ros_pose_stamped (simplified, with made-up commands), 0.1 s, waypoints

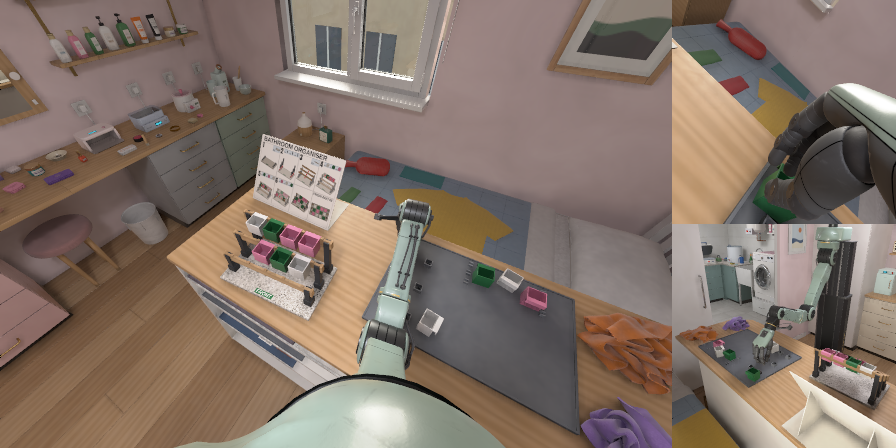R 788 32 129, 7 -1 -100, 100 4 7, 14, tips 20 40 149, 31 73 150, 8 73 150, -13 48 79. Base. Camera 105 28 845, 64 24 -73, 35 -94 0
pose: {position: {x: 0.7881, y: 0.0318, z: 0.1287}, orientation: {x: 0.692, y: 0.721, z: 0.023, w: 0.029}}
gripper: {position: 0.0138}
thumb: {thumb_x: 0.0198, thumb_y: 0.0398, thumb_z: 0.1485}
index: {index_x: 0.0307, index_y: 0.0727, index_z: 0.1498}
middle: {middle_x: 0.0077, middle_y: 0.0727, middle_z: 0.1500}
ring: {ring_x: -0.0132, ring_y: 0.0482, ring_z: 0.0793}
base: {forward: 0.0000, left: 0.0000, turn_left: 0.000}

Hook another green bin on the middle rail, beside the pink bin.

pose: {position: {x: 0.8013, y: -0.0051, z: 0.1106}, orientation: {x: 0.732, y: 0.680, z: 0.029, w: 0.034}}
gripper: {position: 0.0137}
thumb: {thumb_x: 0.0198, thumb_y: 0.0396, thumb_z: 0.1486}
index: {index_x: 0.0307, index_y: 0.0740, index_z: 0.1499}
middle: {middle_x: 0.0077, middle_y: 0.0726, middle_z: 0.1500}
ring: {ring_x: -0.0133, ring_y: 0.0482, ring_z: 0.0794}
